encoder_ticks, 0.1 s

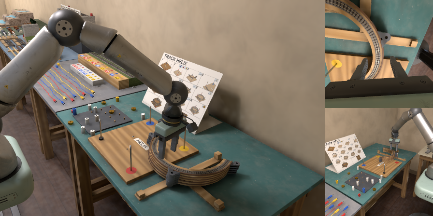R joints 16 40 -16 89 15 57 40, 544 -244 116, -4 7 -100, -98 -22 3, 54. Torso joints 512. Base. Camera 37 -887 691, 53 72 -45, 81 -59 3
2227,2507,1863,3062,2223,2696,2501,54,512,0,0,2048

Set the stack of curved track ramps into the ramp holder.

2231,2533,1870,3066,2230,2666,2494,54,512,0,0,2048
